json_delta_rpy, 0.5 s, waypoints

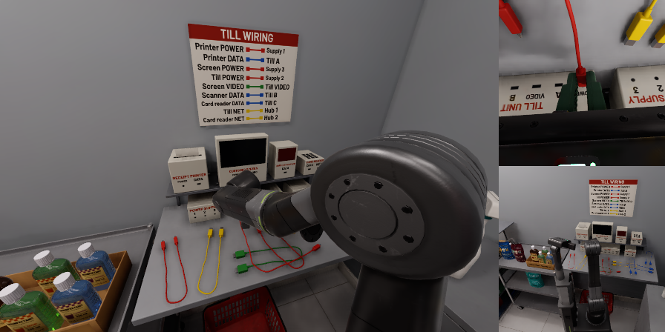R 104 563 982, 12 50 -86, -97 24 0, 11. Base. Head 60 24. Camera -124 82 1426, 46 79 -41, 86 -51 0

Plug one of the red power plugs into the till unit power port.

{"arm": {"position": {"x": 6.5, "y": 16.5, "z": -23.5}, "rotation": {"roll": 0.2, "pitch": 0.2, "yaw": -0.6}, "grip": 0.00}, "head": {"pan": -0.1, "tilt": 0.1}}
